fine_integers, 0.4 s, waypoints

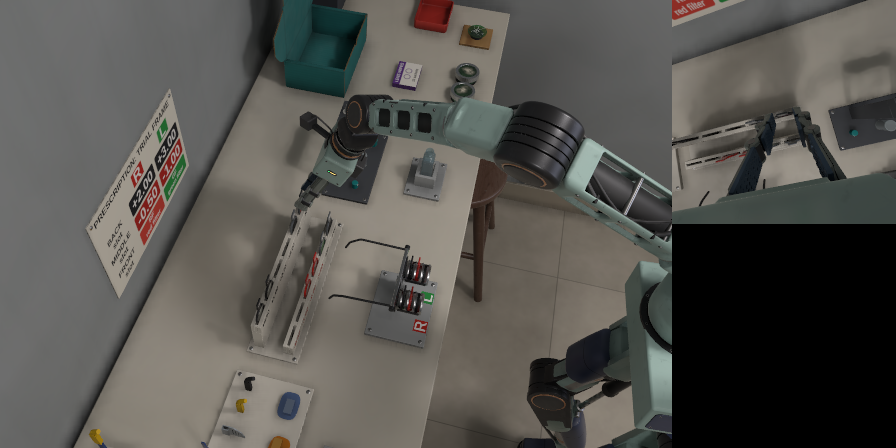R 701 -221 133, 43 -4 -90, -10 -100 0, 33. Camera 489 653 1247, 10 -59 -80, -98 -18 0
70059,-22129,13347,30378,-1480,6850,3317

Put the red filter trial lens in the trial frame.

70047,-22116,13353,30404,-1348,6851,1514
